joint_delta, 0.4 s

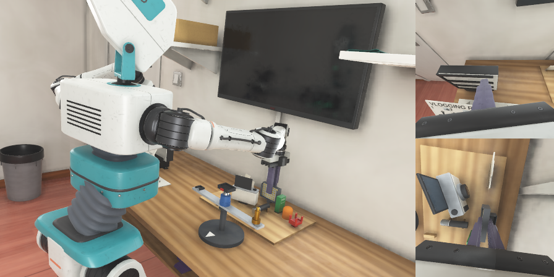R joints 78 27 -78 46 -102 88 -59, 621 -290 72, 0 -1 -100, 97 -23 0, 15. L joints 81 71 -54 125 -110 89 48, 507 318 330, 67 2 -74, 0 -100 -3, 0. Torso joints 337. Base. Camera -539 -774 600, 78 57 -26, 60 -79 9

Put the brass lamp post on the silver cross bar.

R493496499491499491495485 L500499500499499500500500 B500500500
